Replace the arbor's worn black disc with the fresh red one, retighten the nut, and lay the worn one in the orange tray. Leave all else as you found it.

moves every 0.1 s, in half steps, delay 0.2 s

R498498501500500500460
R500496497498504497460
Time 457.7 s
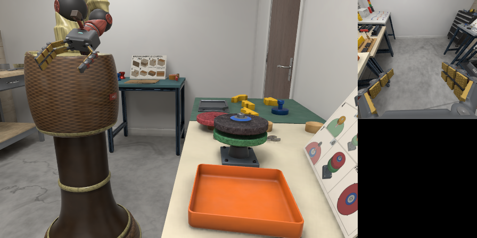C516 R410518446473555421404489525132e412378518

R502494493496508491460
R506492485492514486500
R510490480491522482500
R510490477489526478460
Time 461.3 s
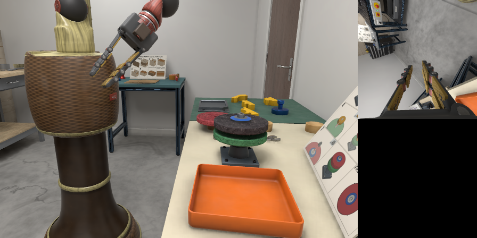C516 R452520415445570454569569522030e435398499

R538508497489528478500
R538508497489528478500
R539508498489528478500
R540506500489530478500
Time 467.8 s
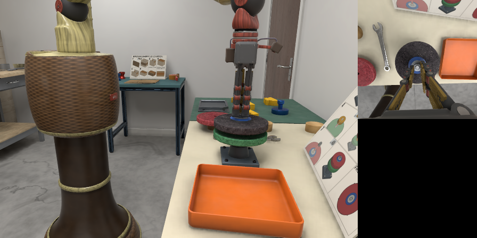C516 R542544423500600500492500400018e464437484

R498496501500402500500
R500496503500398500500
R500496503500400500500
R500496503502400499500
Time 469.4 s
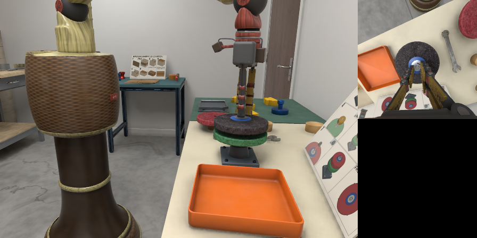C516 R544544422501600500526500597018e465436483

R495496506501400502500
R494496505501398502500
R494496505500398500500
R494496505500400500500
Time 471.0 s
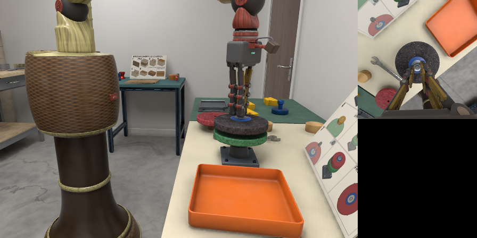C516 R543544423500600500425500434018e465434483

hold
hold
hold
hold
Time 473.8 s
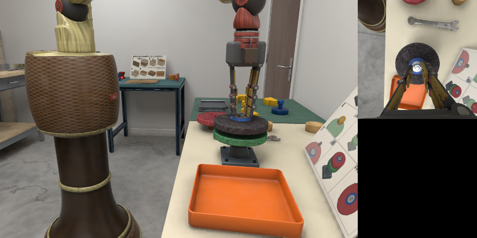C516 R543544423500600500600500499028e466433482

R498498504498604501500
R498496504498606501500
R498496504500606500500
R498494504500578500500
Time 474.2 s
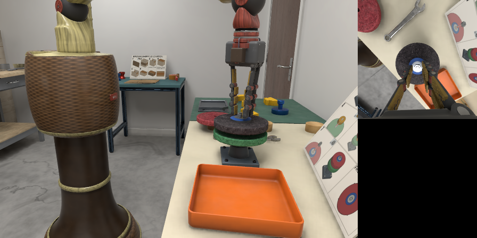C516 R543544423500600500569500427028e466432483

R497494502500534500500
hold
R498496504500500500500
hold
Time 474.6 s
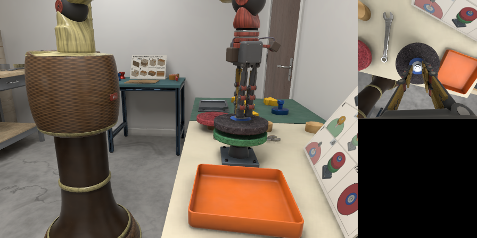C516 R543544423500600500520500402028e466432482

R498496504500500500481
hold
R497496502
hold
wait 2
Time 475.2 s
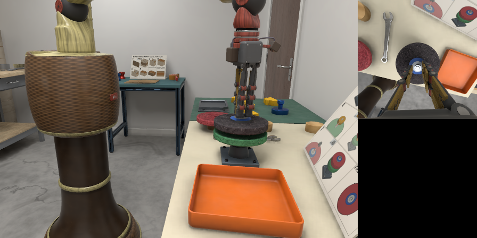C516 R543544423500600500520500402027e466432482

hold
hold
hold
R498496504500472500500
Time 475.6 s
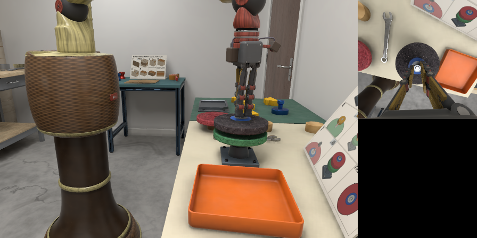C516 R543544423500600500520500402019e466432482

R498496504500428500500
R498496504499402498500
R498496504500396497500
R498496504502394499500
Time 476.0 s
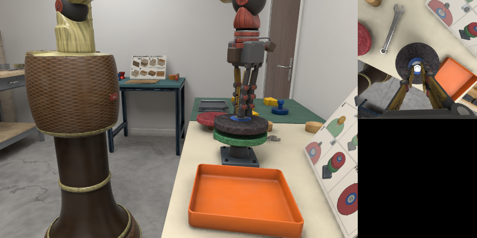C516 R543544423500600500553500415018e466432482

R496496505500394500500
R496496505500394500500
R496496505500394500500
R496496505502394499500
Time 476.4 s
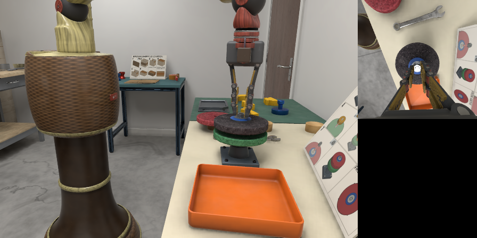C516 R543544423500600500598500479018e466432482

R496496505502394499500
R496496505500394500500
R496496505500394500500
R496496505500394500500
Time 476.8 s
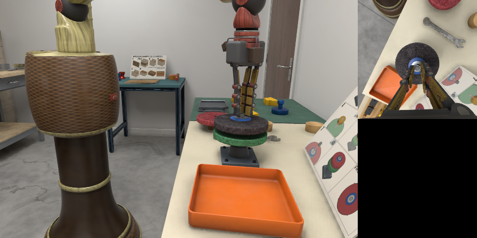C516 R543544423501600500583500556018e466432482

R496496505500394500500
R495496504500394500500
R495496504500396500500
R495496504500396500500
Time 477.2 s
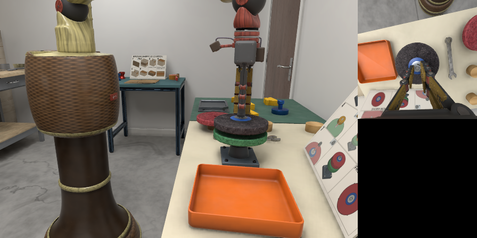C516 R543544423500600500516500599018e466431483

R495496504500394500500
R495496504500394500500
R495496504500394500500
R495496504500394500500
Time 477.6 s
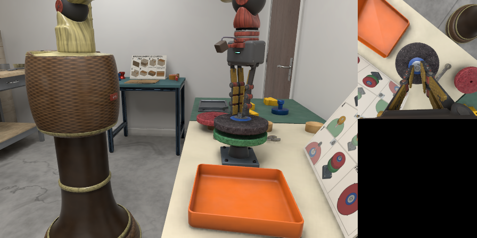C516 R543544423500600500440500580018e466431483

R497496502500394500500
R497496502500394500500
R497496502502394499500
R497496502502394499500
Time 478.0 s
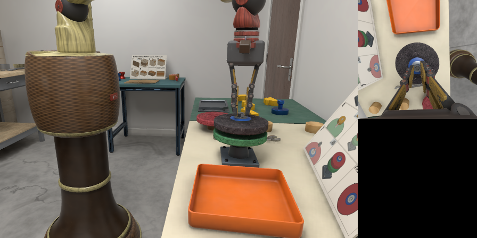C516 R543544423500600500401500512018e466431482

R497496502500396500500
R497496502500422500500
R497496502500464500500
hold
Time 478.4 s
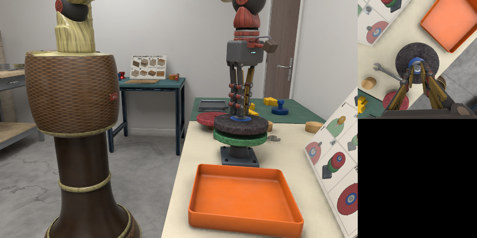C516 R543544423500600500423500436018e466431482

hold
R498496504499502498510
Re501540502
R498496504500500500500
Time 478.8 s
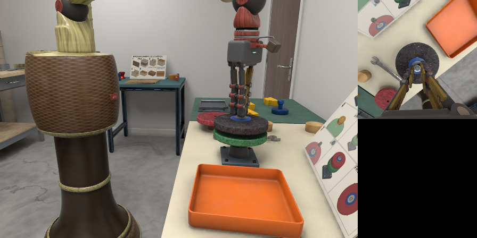C516 R543544423500600500426500433018e466431482

hold
hold
hold
R497494502500510500500
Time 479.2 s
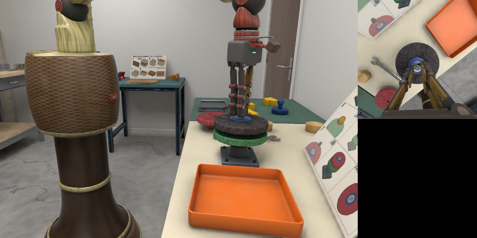C516 R543544423500600500426500433024e466432482

R497494502500550500500
R498496501500588500500
R500496503498602501500
R498496504498604501500
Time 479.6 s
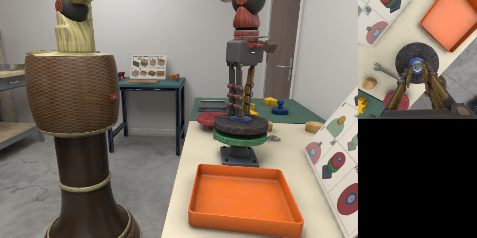C516 R543544423500600500411500454029e466432482

R498496504500606500500
R497496502500606500500
R497496502498606501500
R498496504498606501500
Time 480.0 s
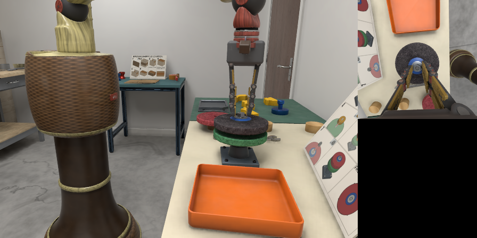C516 R543544423500600500409500541029e466431482

R498496504500606500500
R498496504500606500500
R497496502500604500500
R498496504500604500500
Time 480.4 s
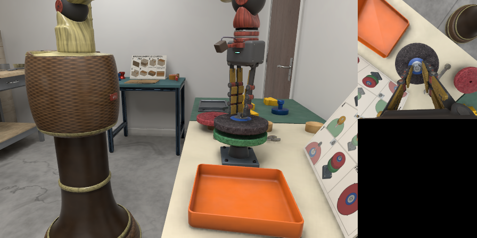C516 R543544423500600500467500594029e466431482

R498494504500606500500
R498494504498606501500
R497496502500606503500
R497498502500606500500
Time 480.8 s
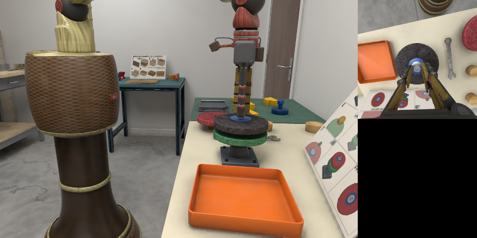C516 R543544423501600500536500593029e466431482

R498496501500606500500
R498494504500604500500
R498496504500604500500
R498496504500606500500
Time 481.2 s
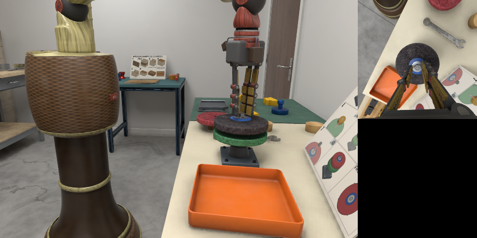C516 R543544423500600500592500539029e466431482

R497496502498606501500
R497496502498606501500
R498496504500606500500
R498496504500606500500
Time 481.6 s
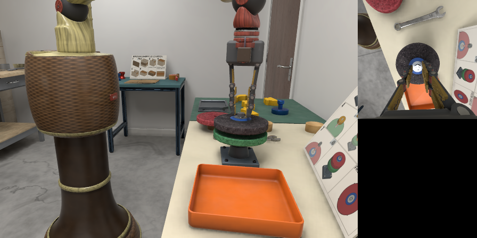C516 R543544423500600500587500452029e466431482

R498496504500606500500
R498496504500594500500
R497494502498556501500
hold
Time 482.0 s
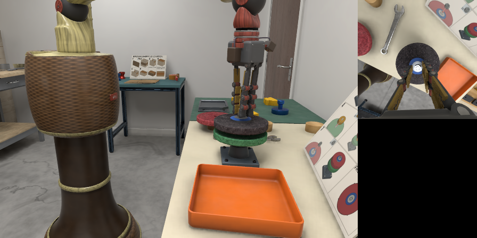C516 R543544423500600501536500407029e466431482

R498496504500502500500
hold
R498496504499500498481
hold
hold
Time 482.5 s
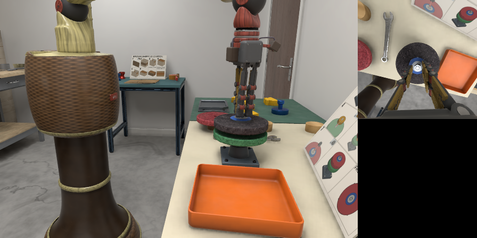C516 R543544423500600500520500402029e466431482

hold
hold
R498496504
hold
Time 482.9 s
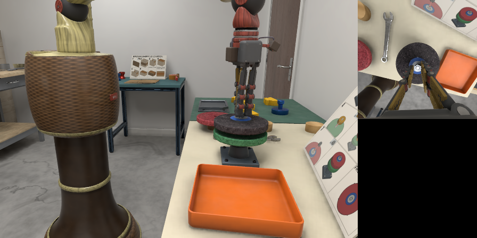C516 R543544423500600500520500402019e466430482

hold
R498496504500490500500
R498496504500450500500
R498496504500412500500
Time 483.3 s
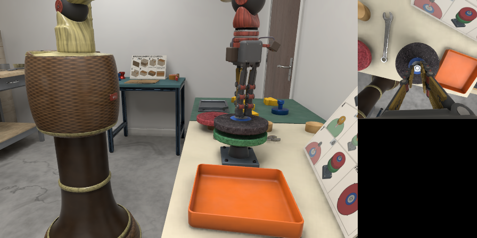C516 R543544423500600500520500402019e466430482

R498496504502398499500
R498496504502394499500
R498496504500394500500
R496496505500394500500
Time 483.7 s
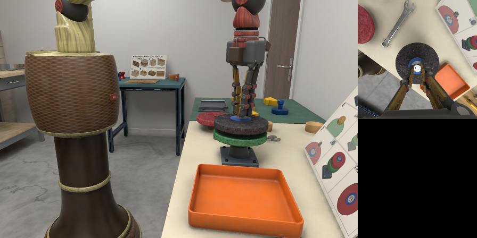C516 R543544423500600500569500427018e466430482

R496496505502394499500
R496496505502394499500
R496496505500394500500
R496496505500396500500
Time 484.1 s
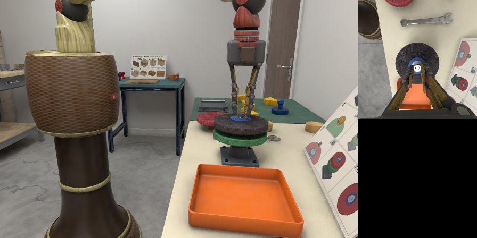C516 R543544423500600500600500500018e466430482

R496496505500396500500
R496496505500394500500
R496496505502394499500
R495496504502394499500
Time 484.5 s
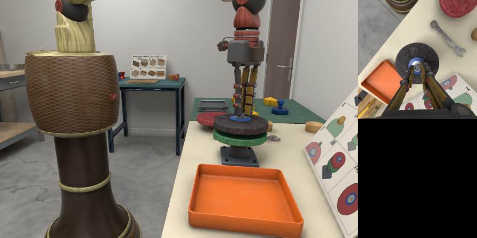C516 R543543423500600500570500572018e466430482

R495496504500394500500
R495496504500394500500
R495496504500394500500
R495496504500394500500
